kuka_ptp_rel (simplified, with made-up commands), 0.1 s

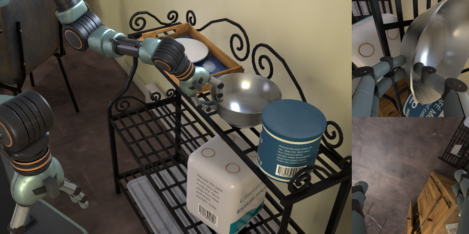R joints 55 0 57 0 -112 -90, 657 -237 1125, 0 0 -100, 0 100 0, 126, tips 0 -75 146, 12 74 147, -12 74 147. L joints 14 11 86 -20 -78 -125, 578 430 972, 35 50 -79, 45 65 62, 10, tips 0 13 145, 12 -15 146, -12 -13 147. Torso joints 878. Camera 1145 -512 1771, -47 63 -62, 80 61 0

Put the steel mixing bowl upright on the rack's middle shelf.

L: PTP_REL {A1 -0.05, A2 0.04, A3 -0.01, A4 0.04, A5 0.06, A6 0.03}
L: GRIP(2.1)
L: SET_thumb({thumb_x 0.0, thumb_y -1.6, thumb_z 0.0})
L: SET_index({index_x 0.0, index_y 1.2, index_z 0.5})
L: SET_middle({middle_x 0.0, middle_y -1.3, middle_z -0.4})
